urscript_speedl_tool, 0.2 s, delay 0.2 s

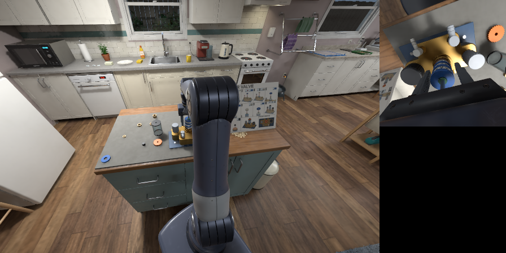R -6 472 555, -1 100 0, -99 -1 -15, 60. Base. Camera 1499, 0 67 74, 100 0 0

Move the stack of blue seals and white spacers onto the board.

speedl(in_tool([0.001, 0.000, 0.000, 0.00, -0.02, 0.00]), a=5)
rq_move(207)
set_base([0.000, 0.000, 0.00])
